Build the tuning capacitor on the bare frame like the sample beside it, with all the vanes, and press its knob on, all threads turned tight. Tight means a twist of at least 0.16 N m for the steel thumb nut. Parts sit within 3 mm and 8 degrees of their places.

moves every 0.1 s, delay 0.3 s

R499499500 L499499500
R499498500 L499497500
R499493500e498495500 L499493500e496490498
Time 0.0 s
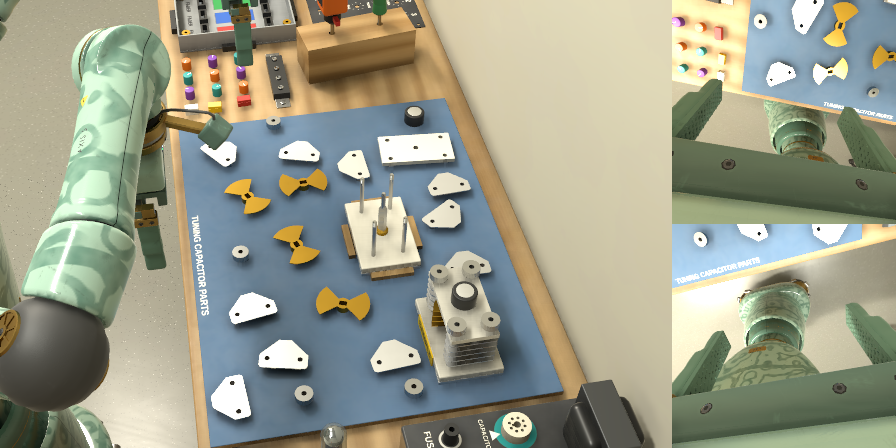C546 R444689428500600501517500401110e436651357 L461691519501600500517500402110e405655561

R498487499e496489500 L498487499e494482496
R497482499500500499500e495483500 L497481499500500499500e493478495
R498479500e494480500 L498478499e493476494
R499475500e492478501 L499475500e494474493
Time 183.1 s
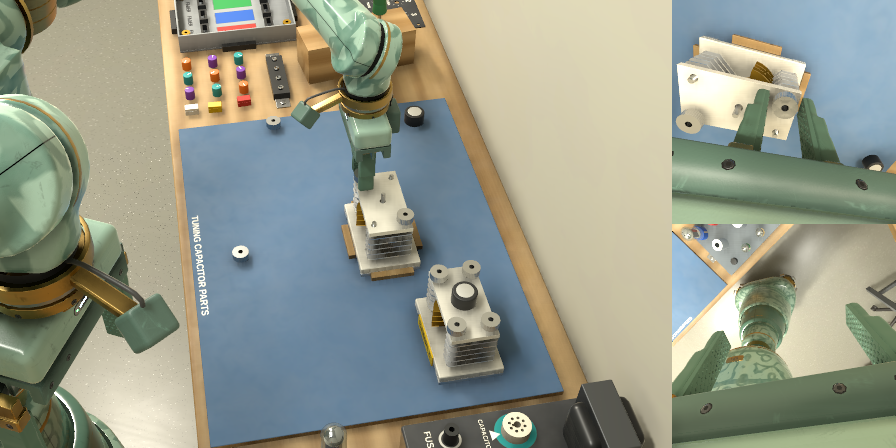C546 R450639339500600500470500405110e393602297 L504724482500600499480501598028e455649533

L500500500500441501500
L500499500500442500500
L500499500501442500500
L500500500500441500500e502494499
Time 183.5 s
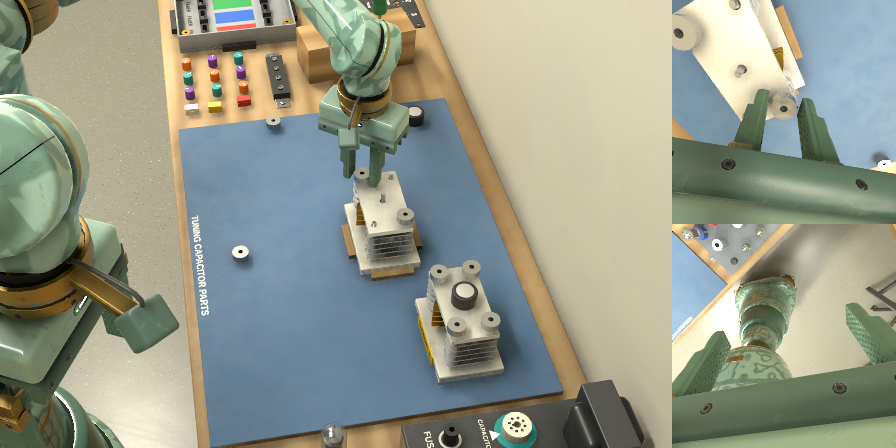C546 R450639339500600500470500405110e393602297 L503724482500600499411501546028e455648533

L499500500500442500500
L499499500500442500500
L500499500500442500500
L500500501500441500500
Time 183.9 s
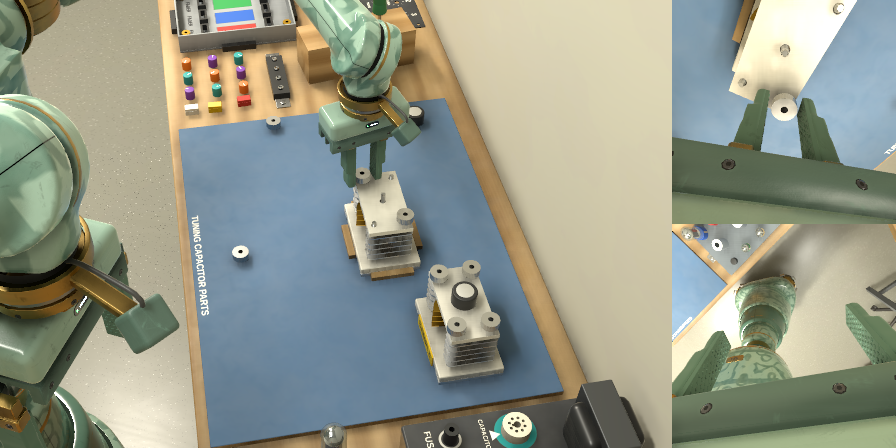C546 R450639339500600500470500405110e393602297 L504724482501600500414500449028e456646532

L499500501500441500500
L499499500500442500500
L500499500500442500500
L500500500500442500500e501496499
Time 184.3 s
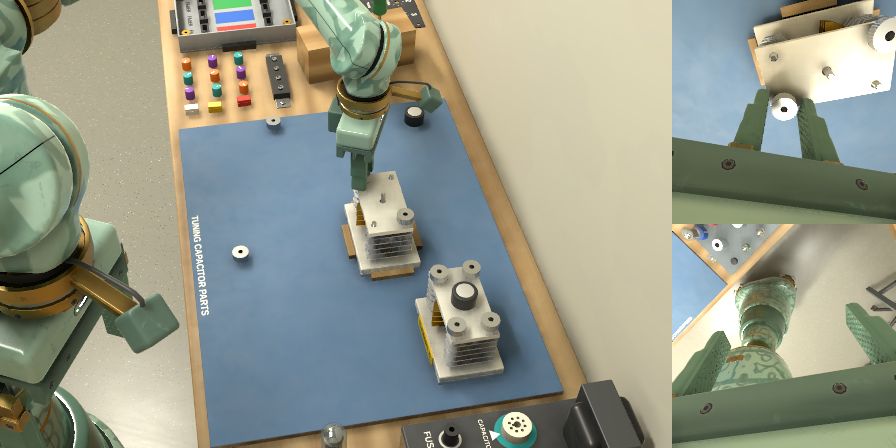C546 R450639339500600500470500405110e393602297 L503724483501600500486500401028e456645532

L500500500500444500500
L499499500500454500500
L499500500500469500488
L500500500500495500500
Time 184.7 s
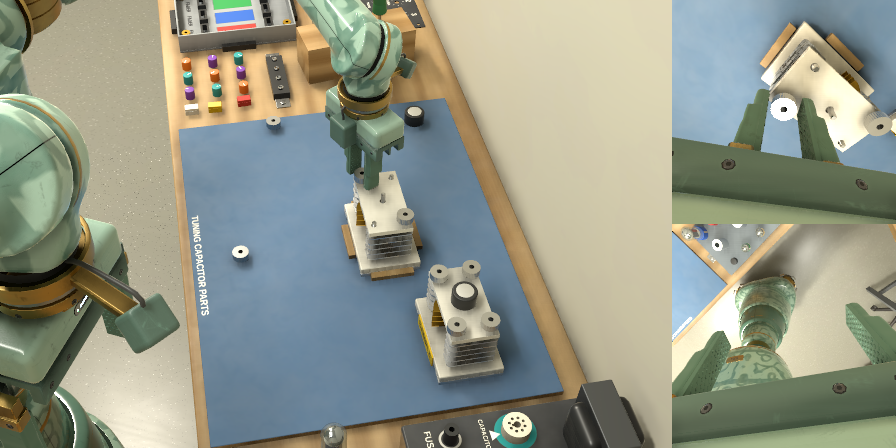C546 R450639339500600500470500405110e393602297 L503724483500600500568500427028e456645532

L500500500500520500500
L500500500500540500500
L500500500500553500493
L500500500499558500504e499500501
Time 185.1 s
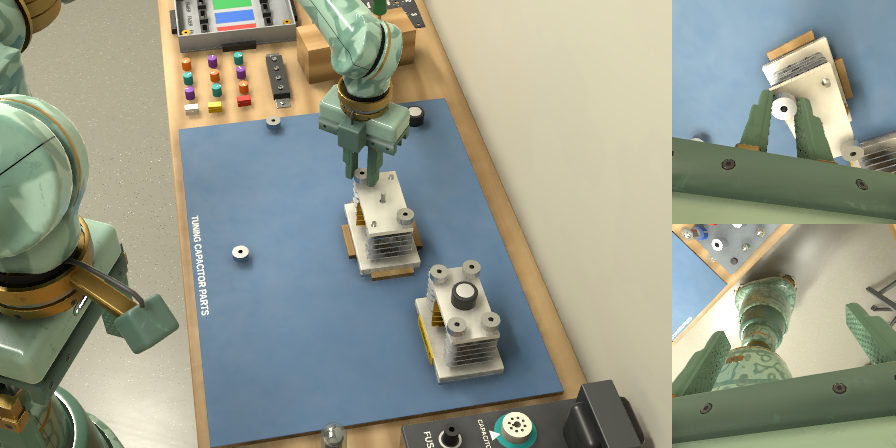C546 R450639339500600500470500405110e393601297 L503724482500600500586500448022e457644532

L500500500499558500500
L500500501500558500500
L500500501500559500500
L500500500500558500500
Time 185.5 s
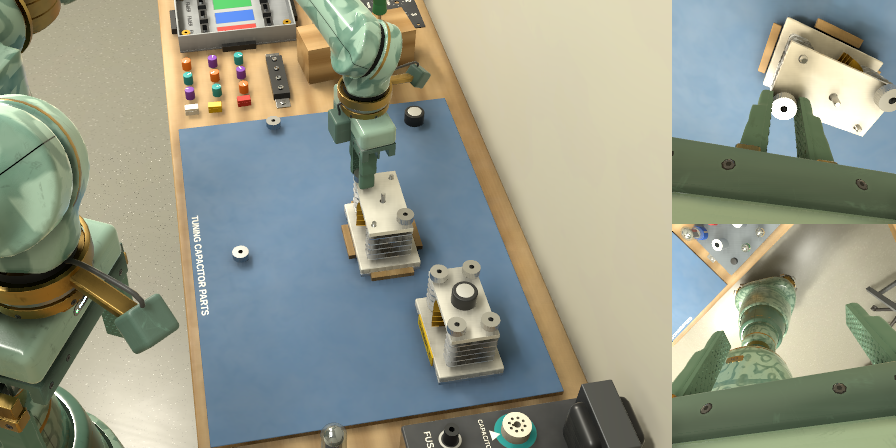C546 R450639338500600500470500405110e393601297 L503724482500600500523500403022e456645532

L500500500500558500500
L500500501500559500500e499501501
L500500501500559500500
L500500501500559500500
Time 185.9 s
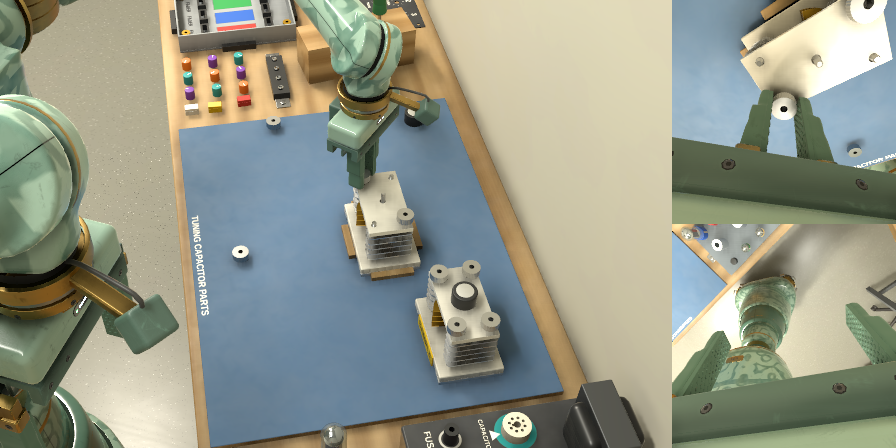C546 R450639338500600500470500405110e393601297 L503724482500600500448500415022e456646532

L500500501500558500500
L500500501500558500500e500500500
L500500501500558500500
L500500501500559500500
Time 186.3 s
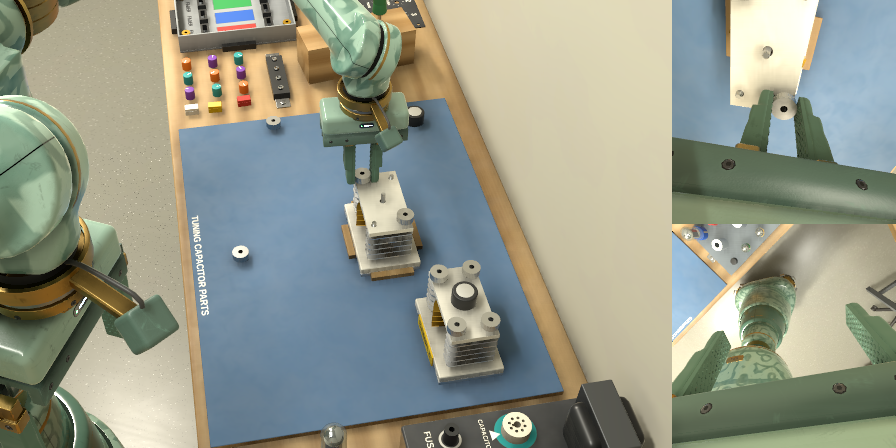C546 R450639338500600500470500405110e393602297 L503724482500600500400500499022e455647533

L500500501500559500500
L500500501500559500500
L500500501500558500500
L500500501500558500500e501500499
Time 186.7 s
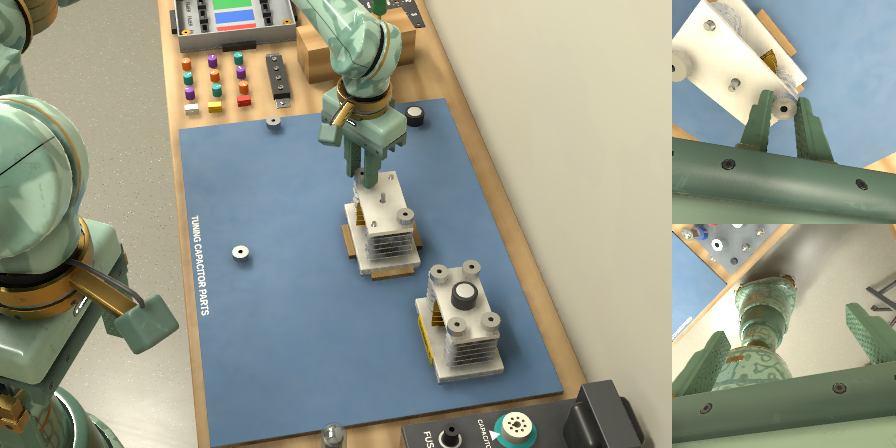C546 R450639338500600500470500405110e393602297 L503724482500600500437500578022e455648533

L500500501500558500500
L500500500500558500500
L500500500500557500500
L500500500500547500500
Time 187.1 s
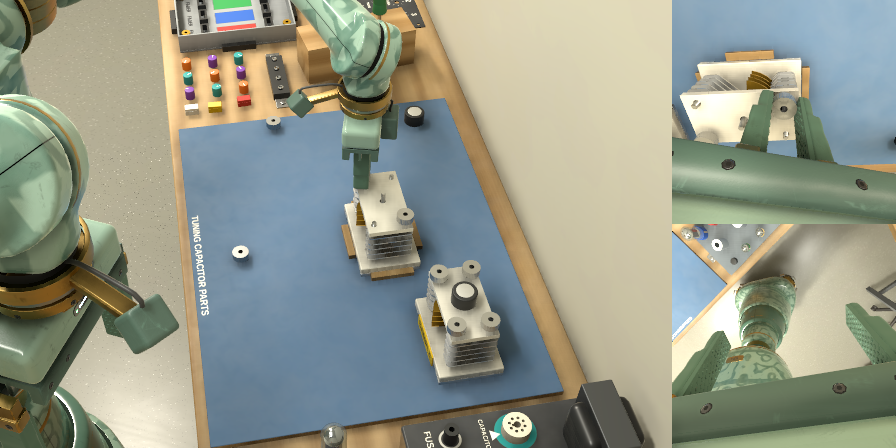C546 R450639338500600500470500405110e393602297 L503724482500600500521500598022e455649533

L500500500500531500510
L500500500500505500507
L500500500500480500500
L500499500500460500500
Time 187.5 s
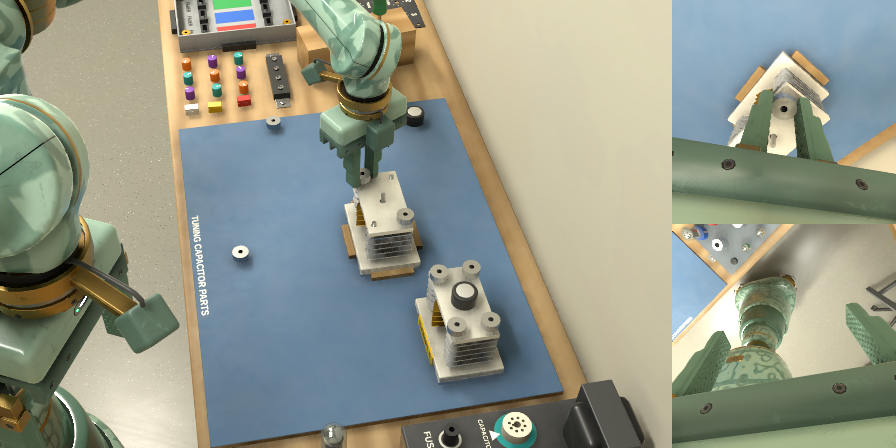C546 R450639339500600500470500405110e393602297 L503724483500600500583500556025e455650533

L499499500500447500500e501495500
L499500500500442500500
L500500500500442500500
L500500500500442500500
